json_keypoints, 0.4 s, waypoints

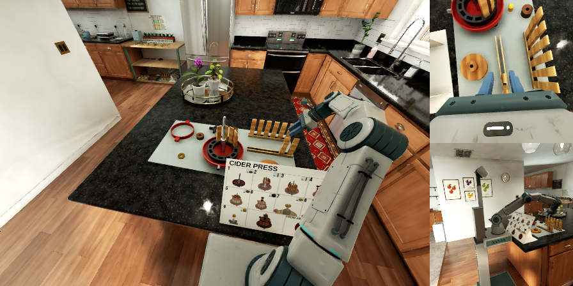R 689 -115 202, 5 51 -86, 100 -9 1, 34. Base. Head 11 44. Camera 5 165 714, 71 14 -70, 19 -98 0
{"arm": {"points": [683.2, -175.9, 304.7, 662.5, -112.3, 201.5, 716.1, -117.1, 201.8]}, "base": [0.0, 0.0, 0.000], "head": [0.193, 0.768]}

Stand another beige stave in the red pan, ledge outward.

{"arm": {"points": [690.0, -181.7, 272.8, 666.4, -119.1, 169.7, 720.1, -121.3, 170.0]}, "base": [-0.1, 0.0, 0.001]}
